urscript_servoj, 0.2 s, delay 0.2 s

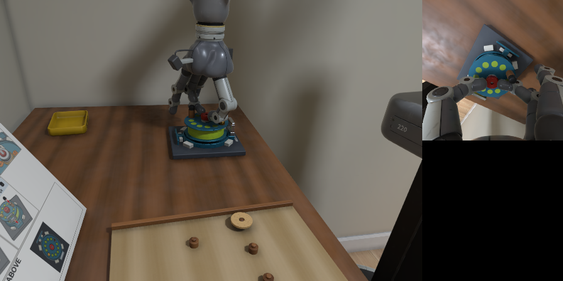R joints 62 27 26 115 -30 49 29, 431 -312 869, 0 0 -100, 38 -93 0, 19, tips 0 -23 157, 30 95 176, 0 19 160, -30 94 176. Torso joints 698. Base. Camera 639 310 1143, -30 -84 -46, -95 32 5
servoj([1.0792, 0.4711, 0.4489, 1.9988, -0.5193, 0.8544, 0.5101])
rq_move(223)
set_thumb([0.000, -0.023, 0.157])
set_index([0.030, 0.095, 0.176])
set_middle([0.000, 0.019, 0.160])
set_ring([-0.030, 0.094, 0.176])
set_torso([0.698])
set_base([0.000, 0.000, 0.0000])

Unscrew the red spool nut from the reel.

servoj([1.2195, 0.5158, 0.6260, 1.9963, -0.6637, 0.8895, -0.2224])
rq_move(248)
set_thumb([0.000, -0.007, 0.149])
set_index([0.030, 0.095, 0.177])
set_middle([0.000, -0.007, 0.144])
